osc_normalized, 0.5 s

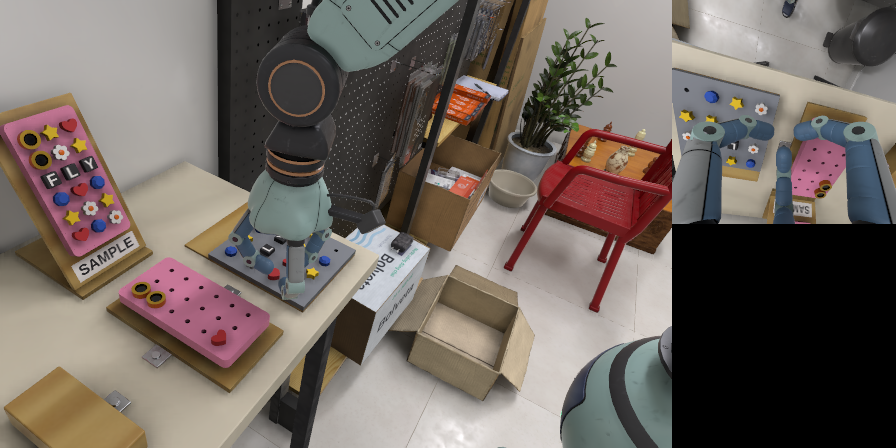R 381 272 59, -1 1 -100, -4 100 1, 25, tips 0 -20 133, 17 10 133, -18 10 132. Base. Camera 71 549 464, 52 -60 -60, -67 -73 15

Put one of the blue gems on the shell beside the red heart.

[0.121, -0.517, -0.132, 0.000, 0.001, 0.320, 0.65, 0.000, 0.000, 0.000, 0.000, 0.000, 0.000, 0.000, 0.000, 0.000, 0.000, 0.000, 0.000]
